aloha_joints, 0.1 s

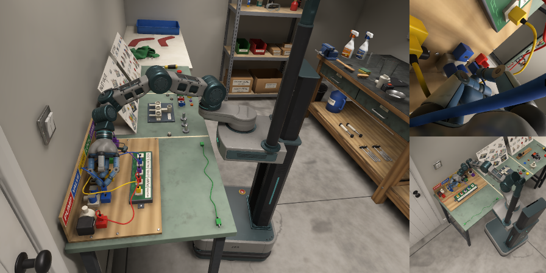R joints 9 -31 65 56 -59 26 -34, 613 424 97, -13 77 -62, -11 61 78, 0, tips 0 21 128, 9 0 157, 0 -19 96, -9 0 157. Torso joints 586. Base. Camera 292 1101 834, -4 -80 -59, -100 -1 8
[0.151, -0.550, 1.130, 0.976, -1.022, 0.460, -0.587, 0.00, 0.000, 0.021, 0.128, 0.009, 0.000, 0.157, 0.000, -0.019, 0.096, -0.009, 0.000, 0.157, 0.586, 0.000, 0.000, 0.000]

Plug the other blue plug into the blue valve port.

[0.156, -0.557, 1.131, 0.983, -1.013, 0.454, -0.595, 0.00, 0.000, 0.028, 0.122, -0.010, 0.000, 0.146, 0.000, -0.023, 0.099, 0.010, 0.000, 0.145, 0.586, 0.000, 0.000, 0.000]
